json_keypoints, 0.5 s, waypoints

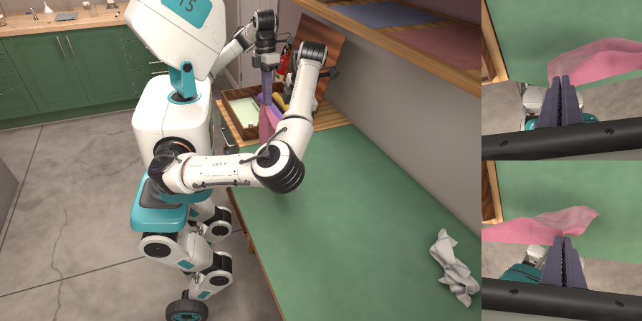R 387 -65 296, -7 21 -98, 14 -97 -22, 3. L 337 113 297, 6 -22 -97, 27 -94 22, 3. Base. Camera 215 -790 812, 2 75 -66, 100 -4 -1
{"right": {"points": [394.6, -90.1, 413.2, 385.1, -53.5, 298.8, 388.3, -75.7, 293.7]}, "left": {"points": [329.9, 138.5, 414.1, 340.0, 102.0, 299.6, 333.8, 123.2, 294.6]}, "base": [0.0, 0.0, 0.000]}

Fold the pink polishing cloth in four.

{"right": {"points": [398.2, -87.6, 366.9, 388.4, -48.9, 253.1, 393.9, -73.1, 247.2]}, "left": {"points": [342.4, 141.4, 388.1, 352.9, 103.5, 274.0, 345.9, 127.5, 268.3]}, "base": [-0.1, 0.0, 0.000]}
